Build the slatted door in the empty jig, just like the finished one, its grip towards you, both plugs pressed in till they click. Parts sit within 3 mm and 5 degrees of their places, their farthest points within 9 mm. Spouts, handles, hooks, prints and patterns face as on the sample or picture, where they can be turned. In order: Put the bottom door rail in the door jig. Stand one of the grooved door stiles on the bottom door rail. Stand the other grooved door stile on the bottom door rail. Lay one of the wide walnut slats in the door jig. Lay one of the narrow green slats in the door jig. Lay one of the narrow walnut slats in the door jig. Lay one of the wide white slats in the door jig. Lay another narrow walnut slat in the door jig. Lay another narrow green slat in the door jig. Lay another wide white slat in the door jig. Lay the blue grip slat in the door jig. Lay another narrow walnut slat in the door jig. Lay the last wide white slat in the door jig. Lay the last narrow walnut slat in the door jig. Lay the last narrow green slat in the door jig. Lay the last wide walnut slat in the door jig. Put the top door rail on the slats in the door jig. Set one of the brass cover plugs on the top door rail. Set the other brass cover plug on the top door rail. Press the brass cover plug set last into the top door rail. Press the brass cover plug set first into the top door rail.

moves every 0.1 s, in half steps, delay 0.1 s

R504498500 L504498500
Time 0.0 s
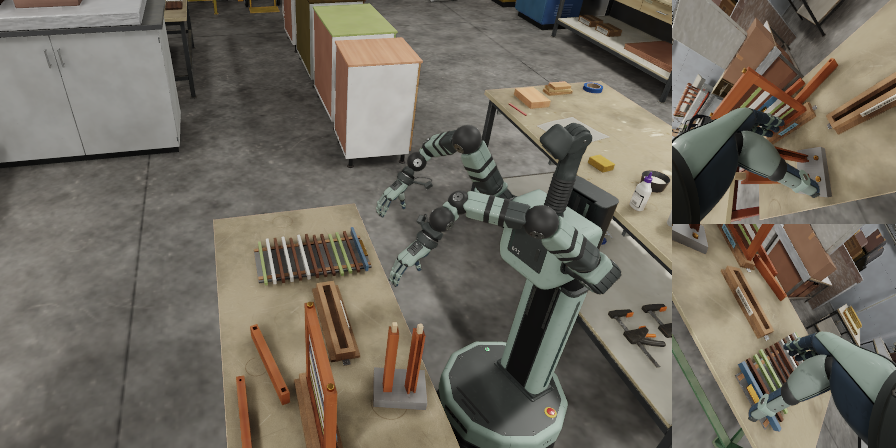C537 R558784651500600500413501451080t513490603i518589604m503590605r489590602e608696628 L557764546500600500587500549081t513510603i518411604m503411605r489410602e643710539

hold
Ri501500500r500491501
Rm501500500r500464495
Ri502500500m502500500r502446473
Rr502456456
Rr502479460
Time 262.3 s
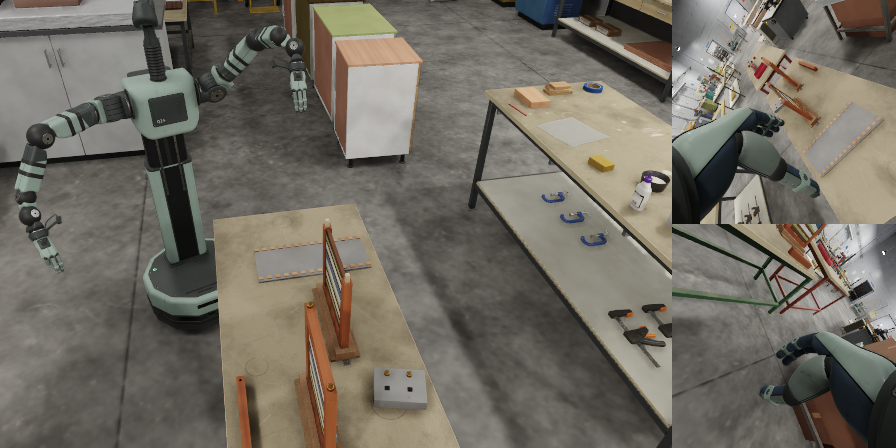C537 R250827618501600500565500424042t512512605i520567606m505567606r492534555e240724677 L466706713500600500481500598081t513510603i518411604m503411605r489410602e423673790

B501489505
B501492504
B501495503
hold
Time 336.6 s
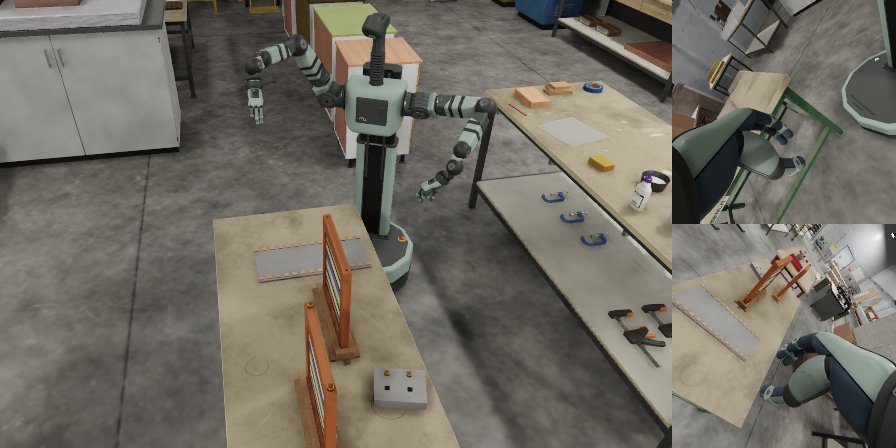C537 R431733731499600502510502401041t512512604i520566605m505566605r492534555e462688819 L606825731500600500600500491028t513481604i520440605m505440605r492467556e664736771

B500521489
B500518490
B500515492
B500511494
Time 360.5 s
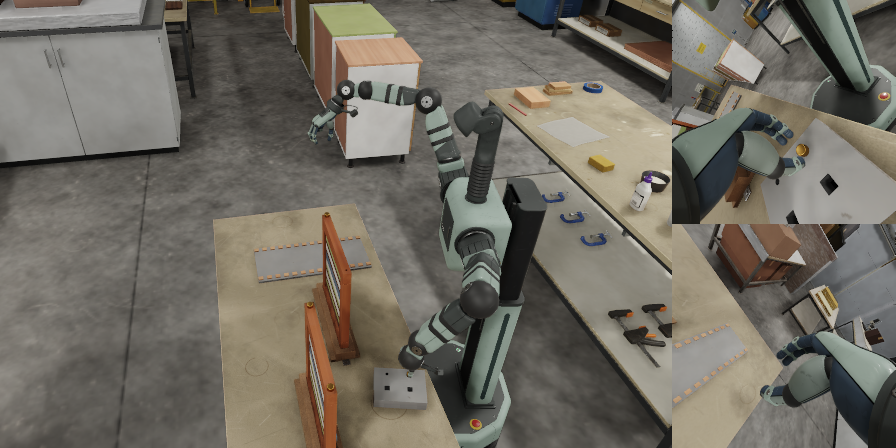C537 R492734691502600501407502464041t512512604i520566605m505566605r492534555e584688683 L563833512499600501486501401028t512481605i520440606m505441605r492466555e591724479

hold
hold
hold
L500506502500502500500
L500514504
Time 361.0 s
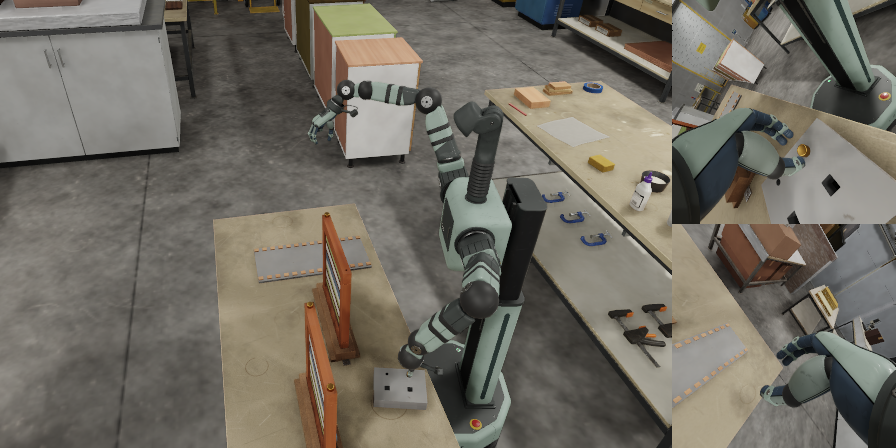C537 R492734691502600501407502464041t512512604i520566605m505566605r492534555e584688683 L562833512499600501486501401028t512481605i520440606m505441605r492466555e591724480

L502518502
L502518502500500502500
L502516502
L502514500
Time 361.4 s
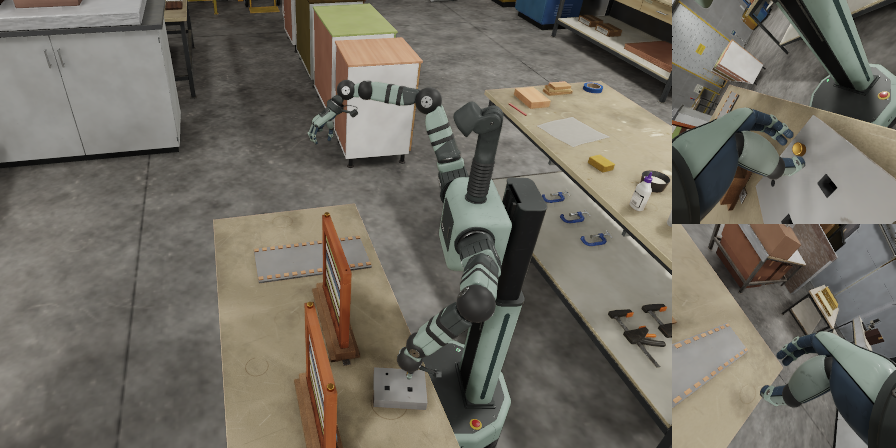C537 R492734691502600501407502464041t512512604i520566605m505566605r492534555e584688683 L562837513499600501486501401028t512481605i520440606m505441605r492466555e589728479

L502508500
hold
hold
Lt500497500i500503500m500501500
Lt500494500i500506500m500505500
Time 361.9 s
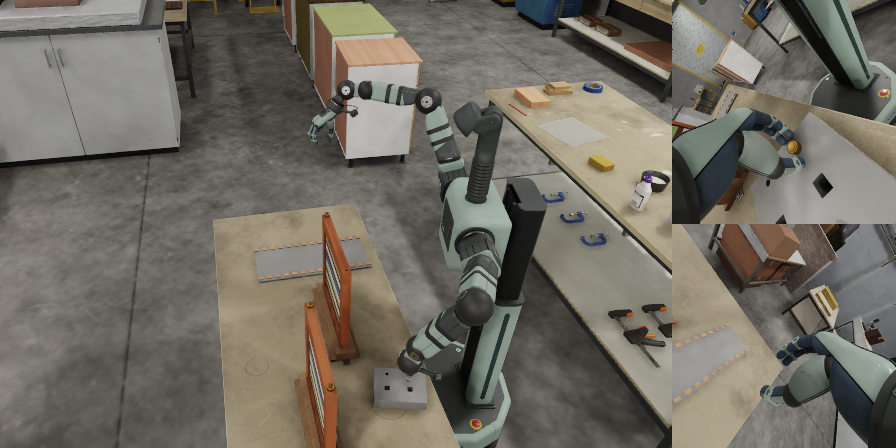C537 R492734691502600501407502464041t512512604i520566605m505566605r492534555e584688683 L562839513499600501486501401028t512481605i520440606m505441605r492466555e589729478

Lt500494500i500506500
Lt500495500i500506500m500505500
Lt500495500i500506500m500505500
Lt500495500i500506500m500505500
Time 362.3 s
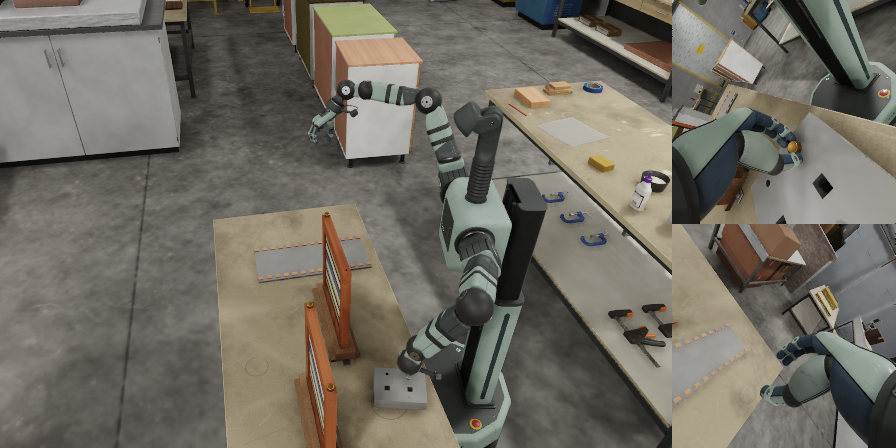C537 R492734691502600501407502464041t512512604i520566605m505566605r492534555e584688683 L562839513499600501486501401016t512475605i520447606m505446605r492466555e589729478

Lt500499499i500502499m500505500
Lm500505500
Lt501500499m501505500
Lt501495499i500503499m500501499
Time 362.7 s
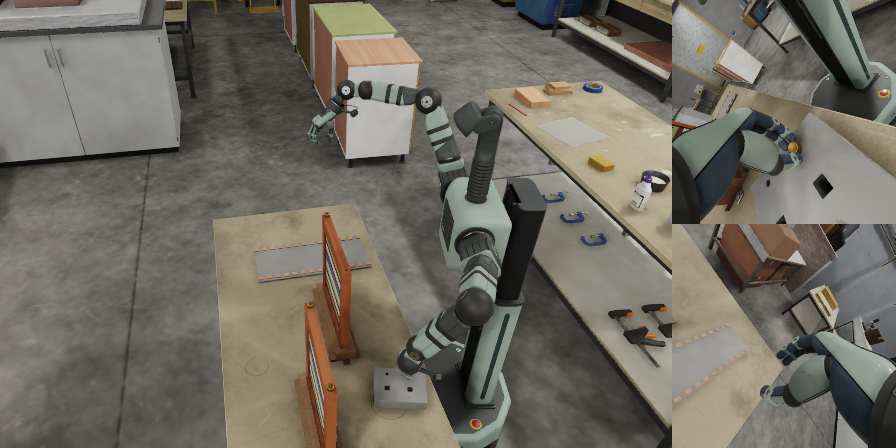C537 R492734691502600501407502464041t512512604i520566605m505566605r492534555e584688683 L562839513499600501486501401012t512475604i520449605m505451606r492466555e589729478

Lt501489498i499506499m500502498r500500498
Lt501486496i499507498m500503497
Lm500504498r500500497
Lt501489497i498508498m500505498
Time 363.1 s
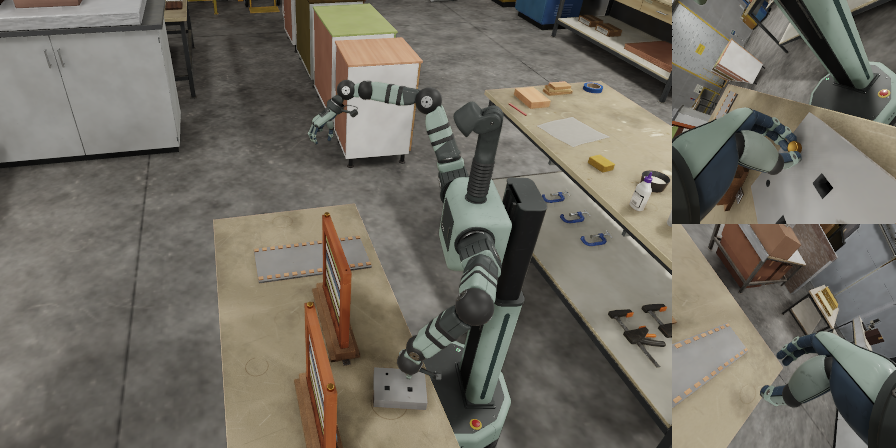C537 R492734691502600501407502464041t512512604i520566605m505566605r492534555e584688683 L562839513499600501486501401010t512473604i520449606m505451605r492466554e589729478

Lr500500498
Lr500500498
hold
L502496502t502489497r500500498
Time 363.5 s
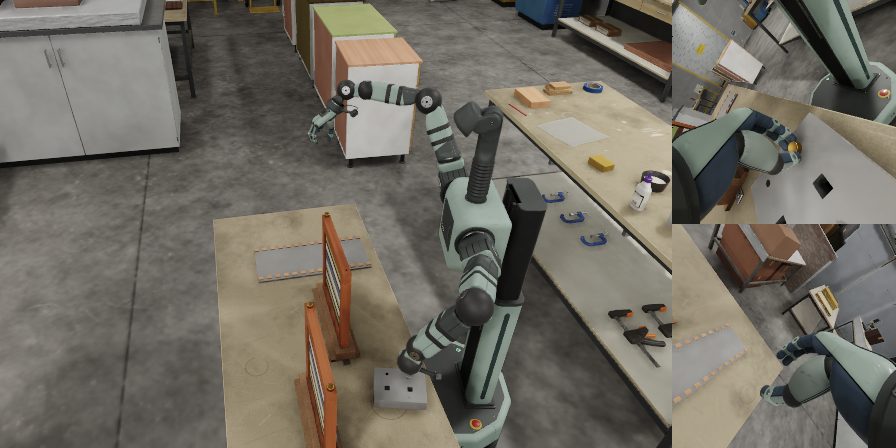C537 R492734691502600501407502464041t512512604i520566605m505566605r492534555e584688683 L562839513499600501486501401010t512473604i520450606m505451605r492466551e589729478

L502478502
L500456500r500500498
L486446504500498500500
L469446512500494500500
